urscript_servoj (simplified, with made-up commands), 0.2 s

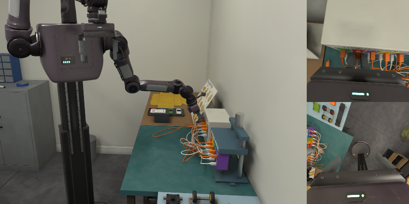R joints 162 -5 -137 92 -27 69 -162, 442 37 591, 0 0 -100, 0 -100 0, 110. L joints -21 21 74 73 -44 -44 35, 154 758 123, 25 42 -87, 86 -51 0, 15. Torso joints 920. Base. Camera 1366 -211 706, -85 44 -29, 45 89 0
right: servoj([2.8188, -0.0843, -2.3828, 1.6030, -0.4673, 1.2090, -2.8340])
right: rq_move(0)
left: servoj([-0.3680, 0.3654, 1.2999, 1.2659, -0.7592, -0.7754, 0.6059])
left: rq_move(220)
set_torso([0.920])
set_base([0.000, 0.000, 0.0000])

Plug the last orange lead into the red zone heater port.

right: servoj([2.8183, -0.0853, -2.3822, 1.6022, -0.4675, 1.2091, -2.8333])
left: servoj([-0.3690, 0.3629, 1.3018, 1.2690, -0.7615, -0.7751, 0.6066])
left: rq_move(201)
set_base([0.000, 0.000, -0.0001])
